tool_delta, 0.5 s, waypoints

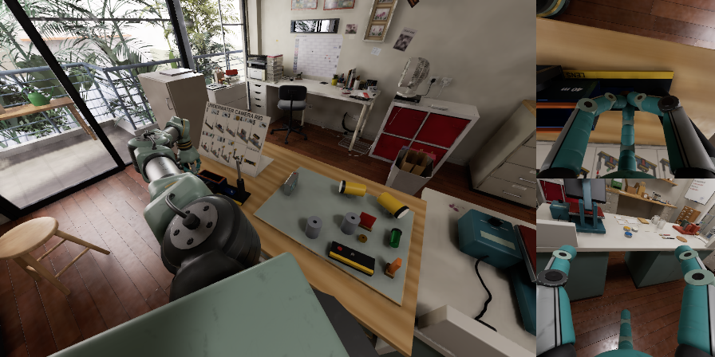R 446 394 -481, 83 29 47, 41 26 -88, 142, tips 0 -82 147, 71 41 147, -71 41 147. L -357 553 667, -1 100 0, -100 -1 -4, 1, tips 0 11 144, 4 -5 141, -9 0 142. Base. Head 66 41. Camera 597, 0 66 75, 100 0 0

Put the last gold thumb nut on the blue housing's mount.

R501496500500500500500 L497499485500500513517t500506503i511497505m494492505 B500500500
